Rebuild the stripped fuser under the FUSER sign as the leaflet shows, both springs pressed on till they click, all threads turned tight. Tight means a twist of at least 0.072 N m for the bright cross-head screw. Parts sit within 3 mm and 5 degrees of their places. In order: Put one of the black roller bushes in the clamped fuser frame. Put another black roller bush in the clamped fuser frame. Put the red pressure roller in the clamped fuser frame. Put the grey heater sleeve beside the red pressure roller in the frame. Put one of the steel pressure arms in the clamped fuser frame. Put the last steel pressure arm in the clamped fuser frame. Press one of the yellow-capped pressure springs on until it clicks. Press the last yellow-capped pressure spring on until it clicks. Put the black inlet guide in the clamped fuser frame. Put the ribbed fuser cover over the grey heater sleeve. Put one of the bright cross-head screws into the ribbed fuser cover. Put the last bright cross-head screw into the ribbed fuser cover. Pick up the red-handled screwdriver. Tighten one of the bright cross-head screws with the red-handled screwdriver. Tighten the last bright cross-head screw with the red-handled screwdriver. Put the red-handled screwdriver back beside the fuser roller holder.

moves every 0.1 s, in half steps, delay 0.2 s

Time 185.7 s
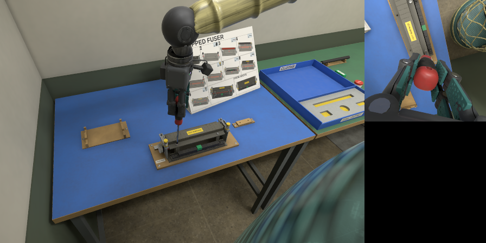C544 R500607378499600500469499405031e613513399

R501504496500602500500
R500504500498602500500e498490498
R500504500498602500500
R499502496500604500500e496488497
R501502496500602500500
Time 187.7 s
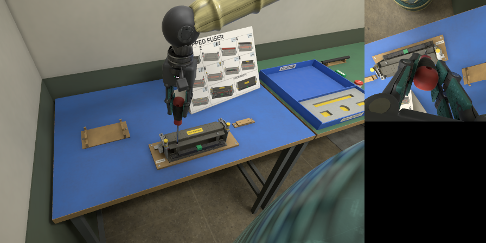C544 R500606377499600500401499511031e611506397

R500498502500398500500
R500500502500398500500e505518505
R498500500500400500500
R498500500500400500500e503516505
R498498498502400500500
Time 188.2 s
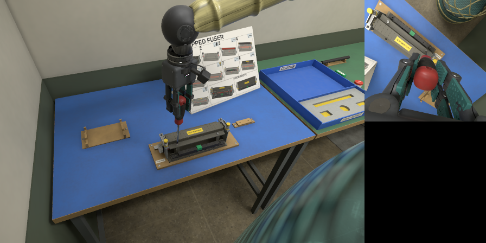C544 R500606378500600499434499425031e612511398

R498500500500400500500e501514504
R498500500500400500500
R496500499500400500500e501514504
R496498499500398500500
R496498499500398500500e499512504
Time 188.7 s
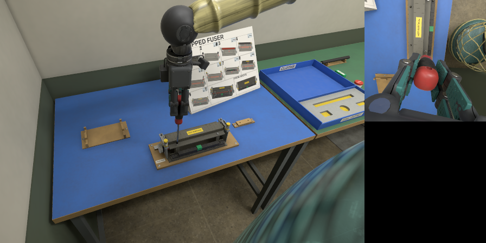C544 R499606378500600499523500403031e613514399

R496500499500400500500
R498500500500400500500e501512504
R496498497500400500500
R497500495500398500500e503512505
R499500496500400500500
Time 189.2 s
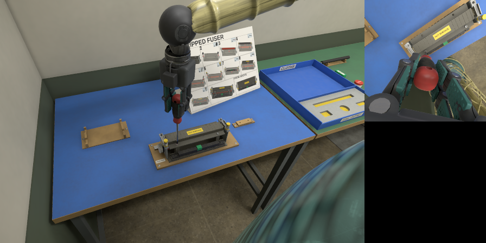C544 R499606378500600499593500463031e613517401

R499498496500400500500
R503498496500400502500e504514501
R501500496500400500500
R501500496500400500500e504512503
R500502498500426500500
